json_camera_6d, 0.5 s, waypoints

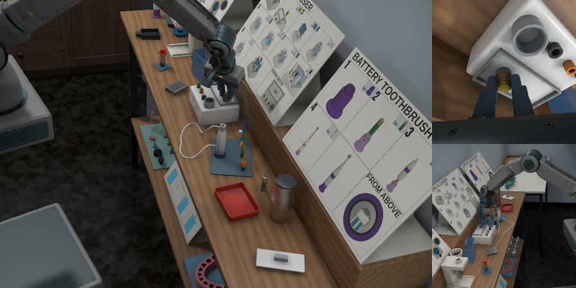R 32 -152 1667, 8 55 83, -89 -34 31, 17. Base. Camera 1811, 8 -77 -63
{"arm": {"position": [0.032, -0.152, 1.667], "rotation": [-0.458, 0.762, -0.458, -0.885, -0.344, 0.313], "gripper": 0.017}, "base": [0.000, 0.000, 0.000]}

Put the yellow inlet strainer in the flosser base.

{"arm": {"position": [0.032, -0.152, 1.667], "rotation": [-0.457, 0.762, -0.459, -0.886, -0.343, 0.313], "gripper": 0.030}, "base": [0.000, 0.000, 0.000]}
